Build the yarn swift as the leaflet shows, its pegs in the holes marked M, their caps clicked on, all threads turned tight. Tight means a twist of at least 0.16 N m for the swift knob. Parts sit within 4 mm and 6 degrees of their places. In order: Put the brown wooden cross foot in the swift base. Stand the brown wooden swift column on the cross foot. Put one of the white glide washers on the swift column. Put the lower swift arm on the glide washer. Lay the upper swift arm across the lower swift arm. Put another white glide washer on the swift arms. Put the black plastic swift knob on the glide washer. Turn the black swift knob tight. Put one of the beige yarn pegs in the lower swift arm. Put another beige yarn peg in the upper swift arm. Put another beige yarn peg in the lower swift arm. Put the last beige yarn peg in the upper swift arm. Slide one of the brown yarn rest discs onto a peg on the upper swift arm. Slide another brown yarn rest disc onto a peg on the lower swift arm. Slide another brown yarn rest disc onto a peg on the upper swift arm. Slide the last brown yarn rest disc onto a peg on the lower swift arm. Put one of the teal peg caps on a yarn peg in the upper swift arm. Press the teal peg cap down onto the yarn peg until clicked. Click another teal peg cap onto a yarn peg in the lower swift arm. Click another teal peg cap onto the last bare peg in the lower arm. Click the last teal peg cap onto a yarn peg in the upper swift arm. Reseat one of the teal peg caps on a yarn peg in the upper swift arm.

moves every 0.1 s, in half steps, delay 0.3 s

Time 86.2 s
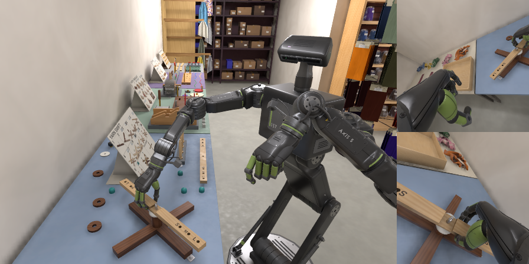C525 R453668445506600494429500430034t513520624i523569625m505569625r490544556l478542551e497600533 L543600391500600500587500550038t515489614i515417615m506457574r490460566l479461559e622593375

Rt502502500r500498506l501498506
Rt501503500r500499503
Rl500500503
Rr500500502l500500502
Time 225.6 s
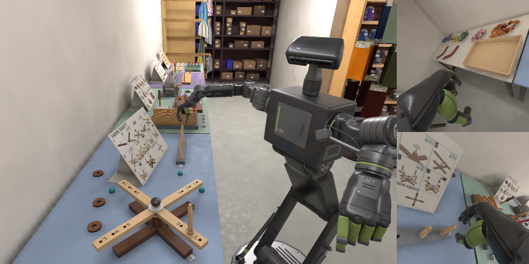C525 R477650617500600500414500551028t514525624i524568625m507569626r490541566l479539560e574599613 L571600342500600500556500583038t515489614i515417615m506457574r490460566l479461559e652590363

R496518499
R491538499e491508499
R493550498e487510498
R495548498e491508499
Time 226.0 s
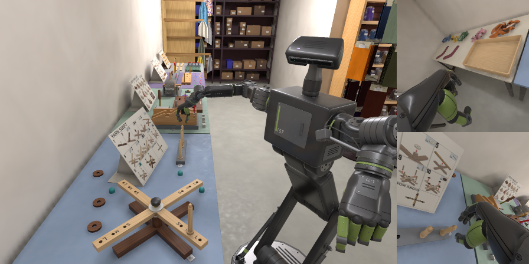C525 R476651617500600500414500551028t514525624i524568625m507569626r490541566l479539560e573599613 L571600342500600500556500583038t515489614i515417615m506457574r490460566l479461559e652590363

R498540501
R500528500
hold
R502502499
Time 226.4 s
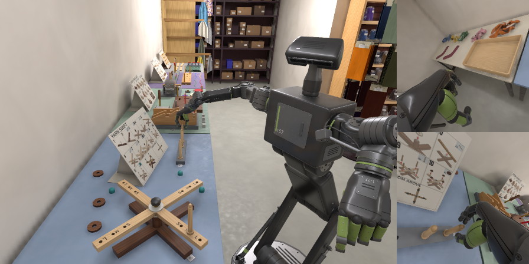C525 R475662617500600500414500551028t514525624i524568625m507569626r490541566l479539560e571600613 L571600342500600500556500583038t515489614i515417615m506457574r490460566l479461559e651591363

hold
hold
Rt501512500i500489500m500488500
hold
Rt501503499i500499499m499498499
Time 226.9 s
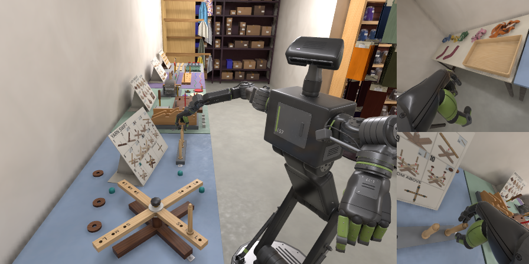C525 R475664617500600500414500551028t514525624i524568625m507569626r490541566l479539560e571600613 L571600342500600500556500583038t515489614i515417615m506457574r490460566l479461559e651591363

Rt500507498i499498499m499497498r500500498l500500499
Rt501511497i499496499m499496498r500500497l501500497
Rt501512497i499494499m500494498r500500497
Rr500500497l501501497
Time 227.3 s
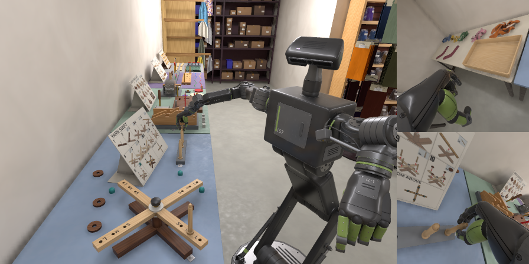C525 R475664617500600500414500551013t515533624i524562625m506561625r490541566l478539560e571600613 L571600342500600500556500583038t515489614i515417615m506457574r490460566l479461559e651591363

Ri499494498m500495498r500500497l501501497
hold
Rr500500497l500500498
Rl500500498
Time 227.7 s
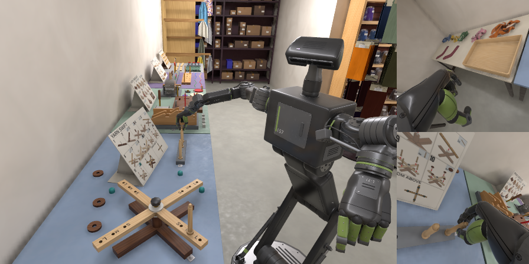C525 R475664617500600500414500551008t515537624i524560625m506559625r490541562l479540556e571600613 L571600342500600500556500583038t515489614i515417615m506457574r490460566l479461559e651591363

hold
Rr500501497l500501498
R499484498
R501458497
R502428499e509494501
R502404499r499501499l500501499e509494501
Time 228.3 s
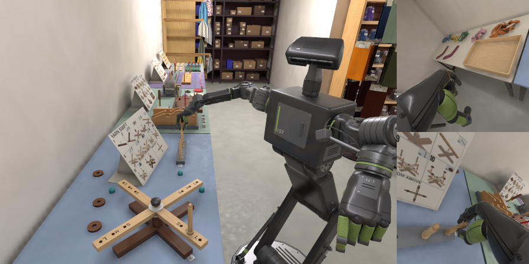C525 R475663617500600500414500551008t515536624i524560625m506559625r490541558l479540552e571600613 L571600342500600500556500583038t515489614i515417615m506457574r490460566l479461559e651591363

R501388497e503490501
R502384493e492488501
R502386480e485486501
R503392461e477488500
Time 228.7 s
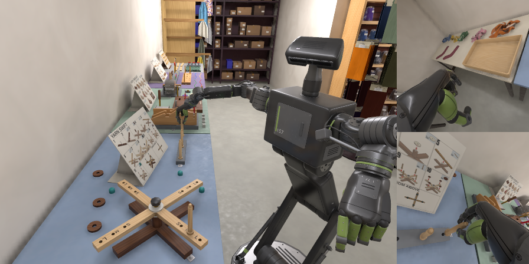C525 R475647617500600500414500551008t515537624i524560625m506559625r490542556l478541551e572598613 L571600342500600500556500583038t515489614i515417615m506457574r490460566l479461559e651590363

R507410434500494500500e474490498
R509434410500484500500e478490499
R512460394500478500500e480496498
R514480385500478500500e473498496
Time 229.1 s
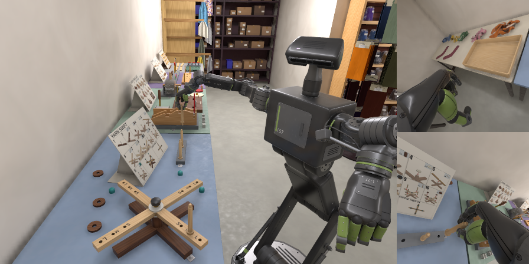C525 R476623611500600500414500550008t515537624i524560625m506559625r490542556l478542551e569596613 L571600342500600500556500583038t515489614i515417615m506457574r490460566l479461559e652590363

R512490382500480500500e472494497
R512498382500482500500e462492494
R512500382498482501500e454488490
R513500384497482499500e447488488
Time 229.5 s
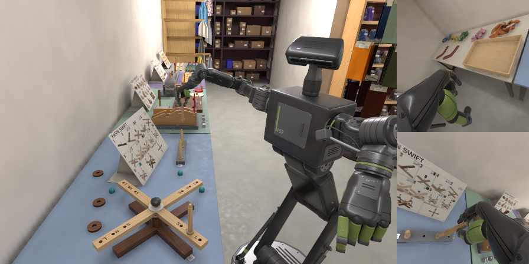C525 R478616588499600500407499537008t515537624i524560625m506559625r490542556l478542551e564595613 L571601342500600500556500583038t515489614i515417615m506457574r490460566l479461559e651591363

R513498384499480498500e438486485
R513498384500480500500
R515500383500482500500
R515498383498482501500
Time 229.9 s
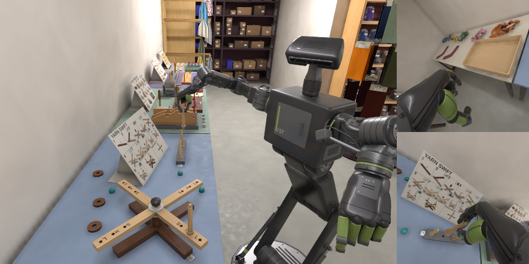C525 R481616563499600500403499524008t515537624i524560625m506559625r490542556l478542551e552592610 L571600342500600500556500583038t515489614i515417615m506457574r490460566l479461559e652590363

R513498384498482501500
R513498384498482501500
R513498384500482500500
R514498385500482500500e415476424
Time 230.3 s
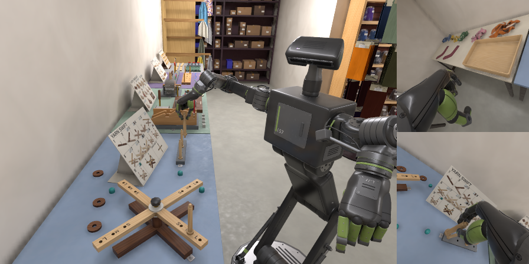C525 R483616537498600500401499510008t515537624i524560625m506559625r490542556l478542551e535588602 L571601342500600500556500583038t515489614i515417615m506457574r490460566l479461559e651590363

R514498385498482501500
R515496385498482501500
R515498385498480501500
R514498385498480501500
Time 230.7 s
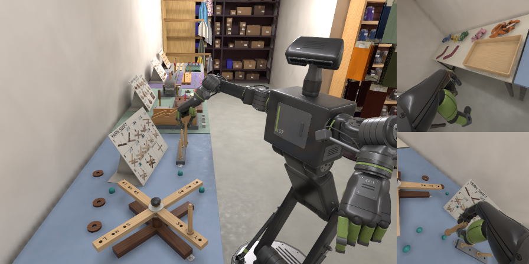C525 R486616512498600500400498497008t515537624i524560625m506559625r490542556l478542551e516583586 L571601341500600500556500583038t515489614i515417615m506457574r490460566l479461559e651591363

R515506389498482501500
R515518396498482501500
R511538420498486501500
R505562460
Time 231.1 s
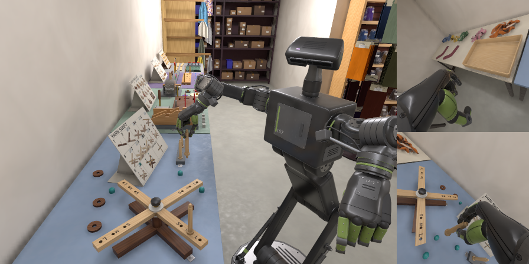C525 R488616486498600499402498483008t515537624i524560625m506559625r490542556l478542551e503580564 L571601341500600500556500583038t515489614i515417615m506457574r490460566l479461559e651591363

R503568490
R501556504
R499534504
hold
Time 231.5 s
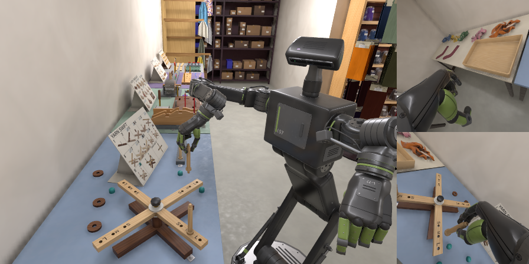C525 R490626472498600499403498475008t516537624i524560625m506559625r490542556l478542551e499585554 L571601341500600501556500583038t515489614i515417615m506457574r490460566l479461559e652591363

hold
hold
hold
R501498504
